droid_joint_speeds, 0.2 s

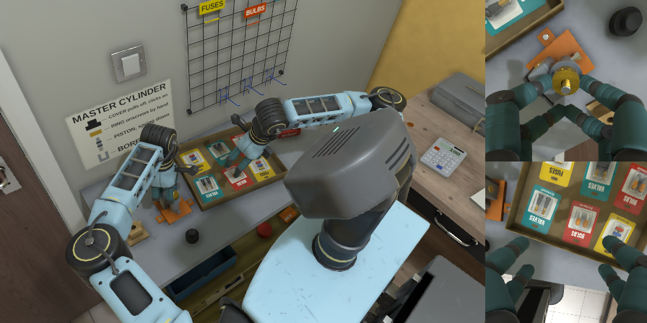R joints 75 67 -74 133 -108 87 -29, 422 -212 157, 29 2 -96, 6 -100 0, 78, tips 18 -47 131, 19 47 131, -19 47 131, -19 -47 131. L joints 80 8 -86 69 -100 89 -166, 516 -8 90, 0 0 -100, -68 73 0, 22, tips 18 19 131, 19 -20 131, -19 -7 127, -19 5 126. Torso joints 699. Base. Camera 6 301 933, 41 -50 -76, -71 -70 8

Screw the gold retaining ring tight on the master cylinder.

[0.00, 0.00, 0.00, 0.00, 0.00, 0.00, 0.00, 0.30, 0.000, 0.000, 0.000, 0.000, 0.000, 0.000, 0.000, 0.000, 0.000, 0.000, 0.000, 0.000, -0.01, 0.02, 0.01, 0.03, -0.01, 0.01, 0.34, 0.81, 0.000, 0.068, 0.020, 0.000, -0.095, 0.035, 0.000, -0.039, 0.017, 0.000, 0.040, 0.016, 0.000, 0.000, 0.000, 0.00]
